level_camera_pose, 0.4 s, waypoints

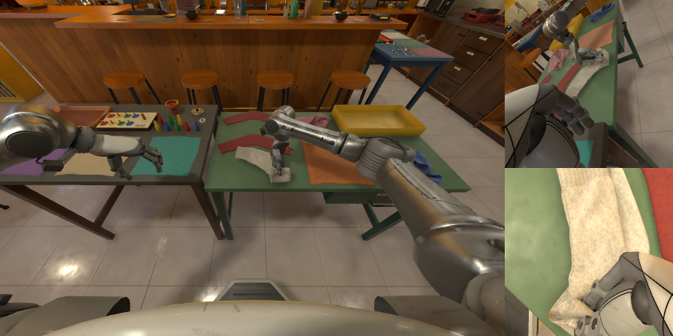R 117 577 459, 13 62 -78, -11 79 61, 2, tips 16 39 136, 26 56 136, 7 58 137, -11 51 130. L -341 415 328, 0 100 0, -87 0 -50, 69, tips 12 -8 134, 25 -94 135, 7 -93 135, -11 -94 131. Base. Head 0 50. Camera 1414, 0 77 64, 100 0 0
R529644365513562422489579561002t500500500i500500500m500500500r500500500 L415604332500600500413500450069t500500500i500500500m500500500r500500500 B500500500 E500500

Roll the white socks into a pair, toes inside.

R529645365514557419490582556000t503525491i497489495m499492496
